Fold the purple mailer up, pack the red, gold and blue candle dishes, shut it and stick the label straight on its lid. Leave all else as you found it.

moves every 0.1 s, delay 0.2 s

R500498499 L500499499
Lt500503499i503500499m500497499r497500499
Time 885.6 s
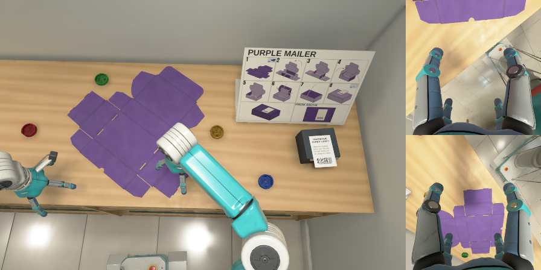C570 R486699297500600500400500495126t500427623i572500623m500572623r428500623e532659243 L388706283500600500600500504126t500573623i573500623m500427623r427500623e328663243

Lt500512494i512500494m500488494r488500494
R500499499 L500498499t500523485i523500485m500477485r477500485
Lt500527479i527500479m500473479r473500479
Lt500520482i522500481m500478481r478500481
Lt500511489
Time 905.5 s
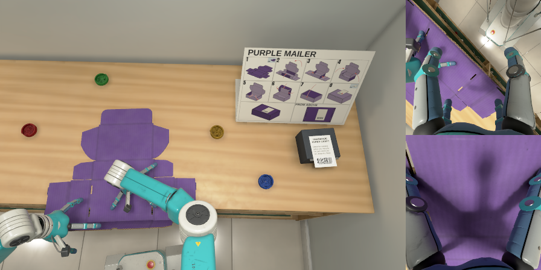C570 R439758293500600500426500568126t500395599i605500599m500605598r395500598e497683256 L404728258528596506499507400126t500574623i574500622m500425622r426500623e337705212

Rt500502502
L501498499
hold
Rr500500499 L501499500
hold
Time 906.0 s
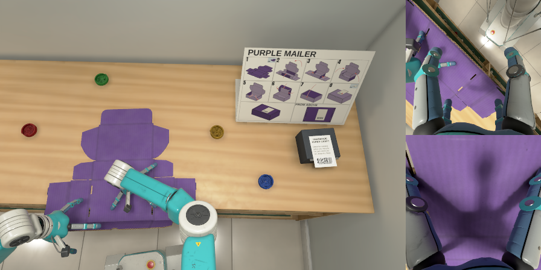C570 R439758293499600500426500568126t500395599i605500599m500605598r395500598e497683256 L404728258528596506499507400126t500574623i574500622m500425622r426500623e337705212

hold
R504503491 L500495505499494495500
R504493491i501500498 L499491510499487490500
R503489495i502500497 L498489512499485488500
R501488498t500501501i499500501m500499502r501500502 L498489511499485487500
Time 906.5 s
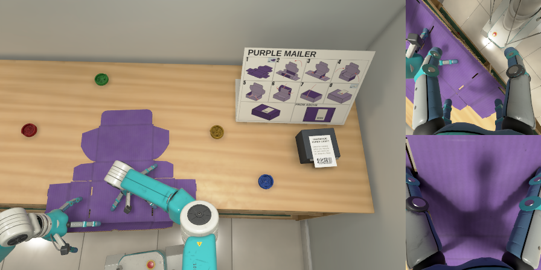C570 R440757291500600499426501568126t500398602i604500600m500605599r396500600e499682256 L404726260534594508509505401126t500574623i574500622m500425622r426500623e337706211

R500490499t500504504i490500510m500491510r509500509 L498490512498486487500
R500492498t500498498i499500501m500498502r500500501 L498492513497486488500
R500493497t500499499i500500499m500496504r503500503 L498493513497487488500
R499493496t500502500i500500499r504500503 L498494513497487488500
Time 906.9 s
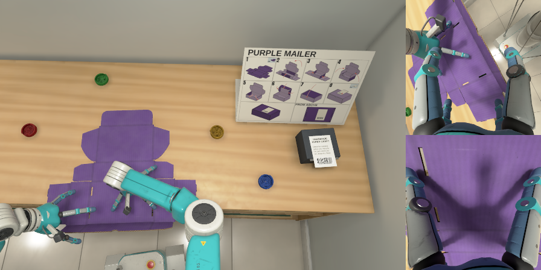C570 R440754291500600499426501568126t500401605i597500608m500600605r401500606e501681256 L403722266549586514530498405126t500574623i574500622m500425622r426500623e338708207

R499494495t500505504m500498502r502500502 L497494514496487488500
R499495494501500500500t500503503i498500502m500498502r510500508 L496495514496488488500
R499496494t500499500i508500492m500506494r503500502 L494496515496488487500
R499496494t500508506i500500499m500498501r508500505 L492496516495488487500
